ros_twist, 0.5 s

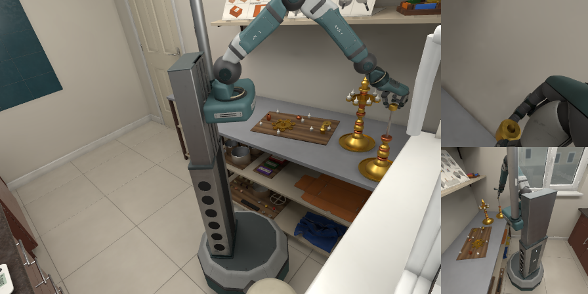R 700 24 334, 12 29 -95, 92 -39 0, 13, tips 15 27 124, 15 66 125, 6 45 63. Base. Camera 244 -1036 865, -21 82 -53, 98 15 -15

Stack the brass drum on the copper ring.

twist: {linear: {x: 0.000, y: 0.001, z: -0.184}, angular: {x: 0.00, y: 0.00, z: 0.00}}
gripper: {position: 0.000}
thumb: {thumb_x: 0.000, thumb_y: 0.000, thumb_z: 0.000}
index: {index_x: 0.000, index_y: 0.000, index_z: 0.000}
middle: {middle_x: 0.000, middle_y: 0.000, middle_z: 0.000}
cmd_vel: {linear: {x: 0.000, y: 0.000}, angular: {z: 0.000}}
